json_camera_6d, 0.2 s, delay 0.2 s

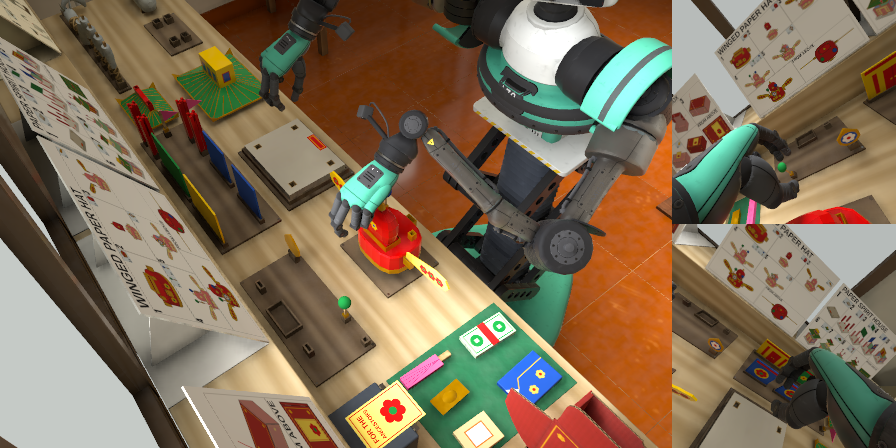R -101 -256 1217, 1 64 77, -81 45 -37, 22, tips 15 28 125, 24 65 125, 6 65 125, -10 40 66, -21 39 60. L 30 -3 1121, -9 70 71, 75 -42 51, 36, tips 15 -21 125, 24 -72 126, 7 -72 126, -10 -40 66, -21 -39 59. Base. Camera 1057, -5 -62 -79
{"right": {"position": [-0.101, -0.256, 1.217], "rotation": [0.585, 0.620, -0.523, -0.811, 0.452, -0.372], "gripper": 0.022, "thumb": [0.015, 0.028, 0.125], "index": [0.024, 0.065, 0.125], "middle": [0.006, 0.065, 0.125], "ring": [-0.010, 0.040, 0.066], "little": [-0.021, 0.039, 0.060]}, "left": {"position": [0.030, -0.003, 1.121], "rotation": [-0.658, -0.578, 0.483, 0.747, -0.422, 0.513], "gripper": 0.036, "thumb": [0.015, -0.021, 0.125], "index": [0.024, -0.072, 0.126], "middle": [0.007, -0.072, 0.126], "ring": [-0.010, -0.040, 0.066], "little": [-0.021, -0.039, 0.059]}, "base": [0.000, 0.000, 0.000]}

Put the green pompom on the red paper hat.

{"right": {"position": [-0.102, -0.256, 1.217], "rotation": [0.585, 0.619, -0.524, -0.811, 0.452, -0.371], "gripper": 0.023, "thumb": [0.015, 0.029, 0.125], "index": [0.024, 0.065, 0.125], "middle": [0.006, 0.065, 0.125], "ring": [-0.010, 0.040, 0.065], "little": [-0.021, 0.039, 0.060]}, "left": {"position": [0.018, 0.076, 1.104], "rotation": [-0.839, -0.402, 0.366, 0.542, -0.558, 0.629], "gripper": 0.036, "thumb": [0.015, -0.021, 0.125], "index": [0.024, -0.072, 0.126], "middle": [0.007, -0.072, 0.126], "ring": [-0.010, -0.040, 0.066], "little": [-0.021, -0.039, 0.060]}, "base": [0.000, 0.000, 0.000]}
